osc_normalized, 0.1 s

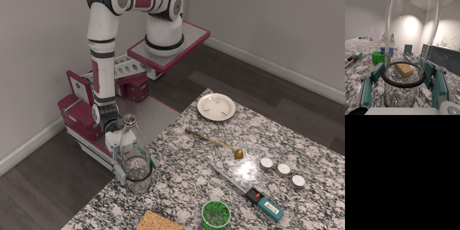R 621 -572 1005, 92 -38 -3, -37 -92 12, 86. Camera 986 -895 1752, -41 54 -74, 79 61 0

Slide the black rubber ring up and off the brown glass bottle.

[0.000, 0.000, 0.000, 0.000, 0.000, 0.000, -0.43]
